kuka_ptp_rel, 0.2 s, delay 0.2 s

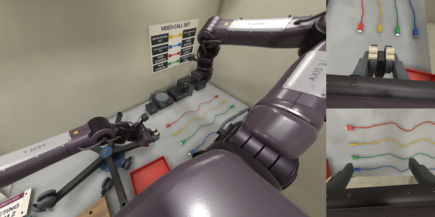R joints 2 121 -9 101 -78 29 101, 375 -516 308, 0 0 -100, 0 -100 0, 110. L joints 85 12 -103 101 -36 -2 -99, 366 -198 167, -6 -66 -75, -100 8 1, 40. Torso joints 775. Base. Camera 114 -52 686, 52 -43 -74, -63 -77 0

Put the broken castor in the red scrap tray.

R: PTP_REL {A1 -0.01, A2 -0.25, A3 -0.18, A4 0.12, A5 0.20, A6 -0.31, A7 0.12}
L: PTP_REL {A1 1.93, A2 -3.05, A3 -1.15, A4 1.99, A5 -7.08, A6 -1.25, A7 6.05}
L: GRIP(29.8)
SET_torso({t1 2.5})
